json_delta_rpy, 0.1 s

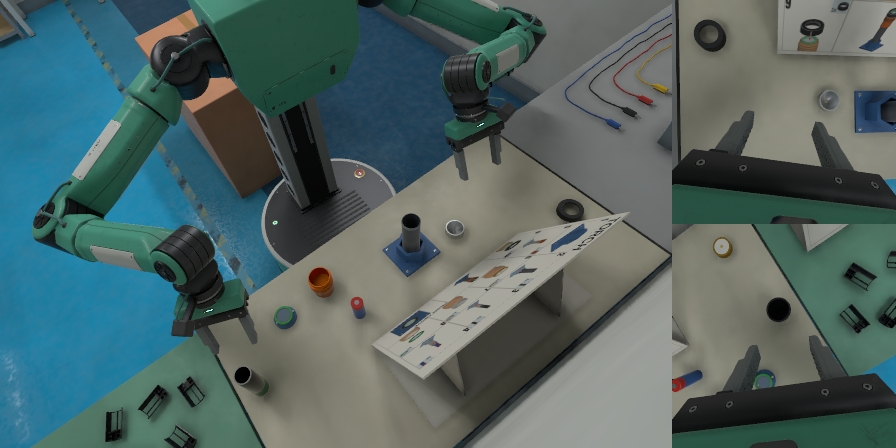R 600 -427 152, 37 -12 -92, -32 -95 -1, 62. L 542 198 121, 42 -5 -91, -11 -99 0, 73. Base. Camera 946 -290 868, -52 17 -84, 51 85 -15

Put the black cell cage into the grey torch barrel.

{"right": {"position": {"x": 9.4, "y": -2.4, "z": -4.9}, "rotation": {"roll": 0.2, "pitch": -0.1, "yaw": 0.0}, "grip": 0.52}}
